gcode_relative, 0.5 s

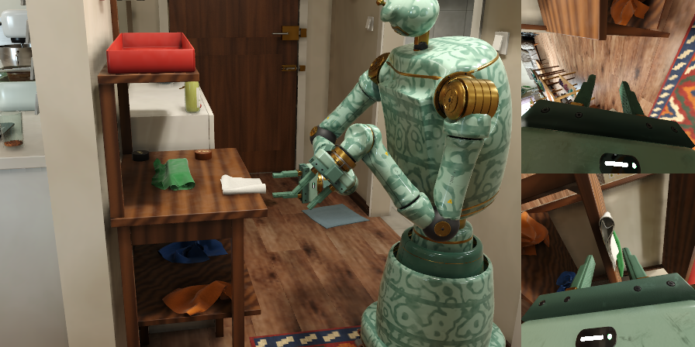R 511 -74 781, 100 0 -1, 1 -1 100, 50. L 492 161 828, 71 0 -70, -69 17 -70, 44. Base. Camera 848 1419 1324, -18 -93 -31, -98 19 0

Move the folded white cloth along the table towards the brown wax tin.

T1 G91 G1 X10.3 Y0.5 Z1.7 A0.0 B0.0 C0.0 S47.5
T2 G91 G1 X0.6 Y-0.1 Z0.0
